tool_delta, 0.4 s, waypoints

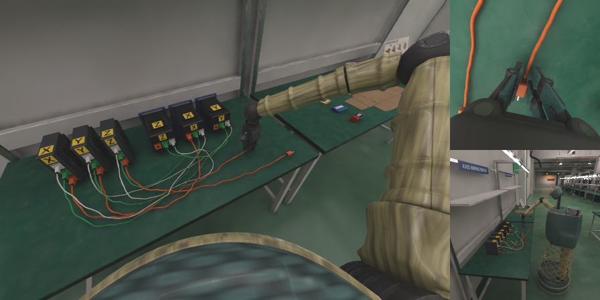R 129 630 606, 2 100 2, -58 0 82, 18. Base. Head -8 47. Camera 677, 0 73 68, 100 0 0

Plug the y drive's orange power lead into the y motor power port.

R515530454498500448482 B500500500
